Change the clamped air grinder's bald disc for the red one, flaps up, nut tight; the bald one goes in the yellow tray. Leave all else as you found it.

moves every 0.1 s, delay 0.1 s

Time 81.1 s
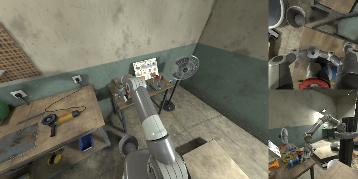C543 R465701421500600501427499568033t500470658i530600674m500527660r470605672e505586342 E492543

R515474517499464500500i500496501m500490496r500498501
R518485521499458500500t500506497i500498501r500497502
R517488521500458500500i500498501
R516488520500459500500i500498501
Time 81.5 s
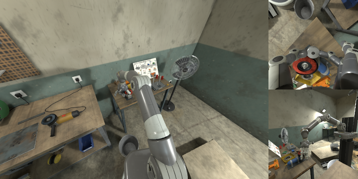C543 R472693429499600500401499515033t500470658i530597676m500527660r470603673e512588345 E492543

R517489519500460499500r500500499e514515510
R517490519500460499500r500501499
R516489519500460500500t500507497m500489495r500500499e514518510
R514490518500464500500r500496502e514520509
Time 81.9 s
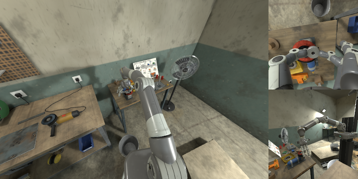C543 R479688437500600500411500455033t500470658i530594677m500527660r470603673e518595350 E492543

R514494516500469500500
R510501511500477500500r500495503
R504508506501488500500
R501510502501496500500
